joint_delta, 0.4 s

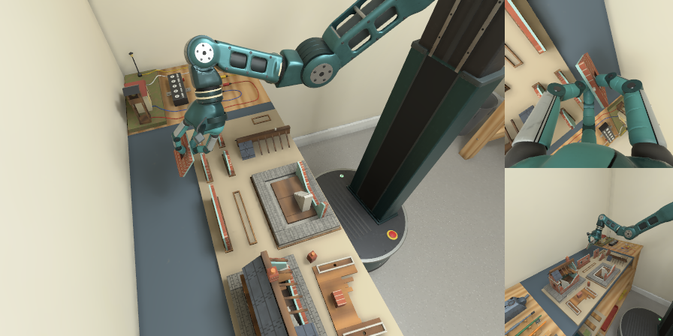R joints 15 43 69 31 -109 50, 661 -98 171, 48 -12 -87, 38 -86 33, 5, tips 0 -4 150, 17 10 151, -7 4 146. Torso joints 724. Base. Camera 707 403 705, -24 -55 -80, -90 44 -4

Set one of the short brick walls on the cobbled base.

R490390703608585858506t500521486i470483480m517491487 B500500500
